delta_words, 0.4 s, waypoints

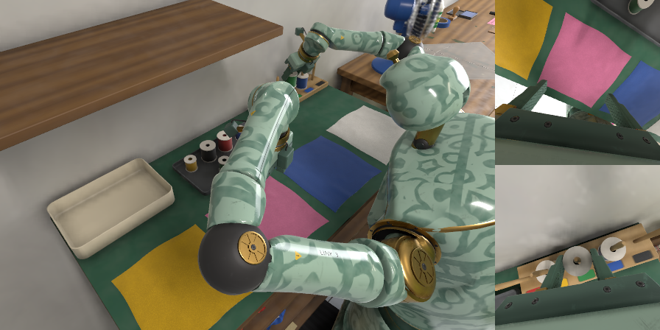R 157 583 1089, -31 84 44, 81 -1 58, 47. L 45 530 494, 0 100 0, 53 0 85, 110. Base. Camera 1480, 0 69 72, 100 0 0

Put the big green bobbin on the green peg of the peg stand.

R down 11 tipaway 0 close 4 L right 0 B500500500
